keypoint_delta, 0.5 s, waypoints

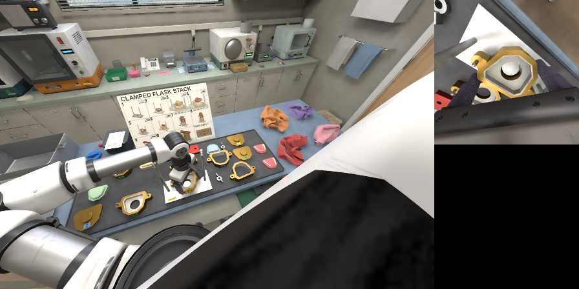R -124 557 292, 0 100 0, -35 0 -94, 99. Base. Camera 611, 0 75 66, 100 0 0

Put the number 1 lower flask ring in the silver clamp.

R500508500496500489504500511
